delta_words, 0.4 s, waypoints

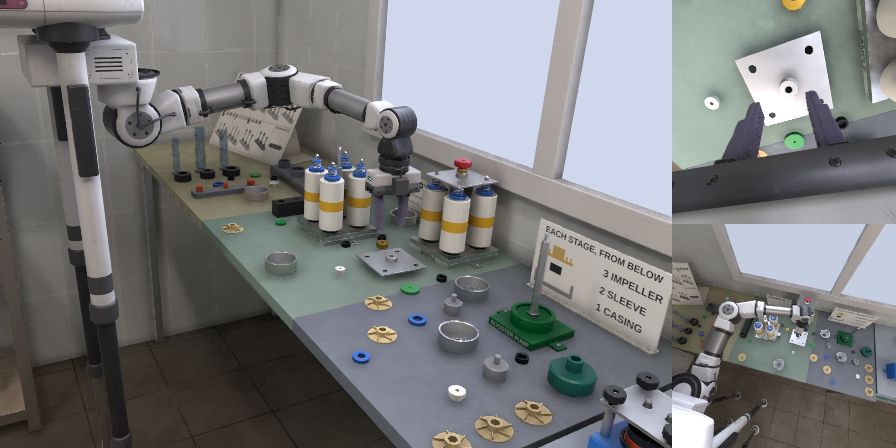R 138 484 1259, 0 100 0, 93 0 37, 44. Base. Camera 588, 1 36 93, 100 -4 0

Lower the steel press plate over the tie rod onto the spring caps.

R right 8 down 43 near 10 ccw 2
